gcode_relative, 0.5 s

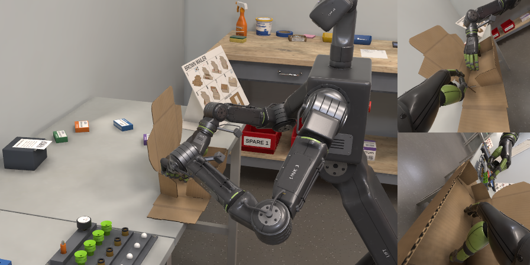R 476 -49 864, 33 0 -94, 6 100 2, 96, tips 14 -13 122, 21 105 124, 4 106 125, -13 107 122, -28 104 102. L 444 185 934, 15 -25 -96, -46 84 -29, 0, tips 33 -78 95, 29 -109 122, 5 -40 64, -10 -38 59, -22 -37 54. Base. Camera -28 1659 1704, 25 -90 -36, -96 -27 1

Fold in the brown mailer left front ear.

T1 G91 G1 X-0.2 Y0.3 Z0.1 A0.0 B0.0 C0.0 S88.9
T1 M100 (index) -1.5 -0.1 -0.5
T2 G91 G1 X21.3 Y22.1 Z-36.0 A-2.4 B-1.1 C7.0 S0.0
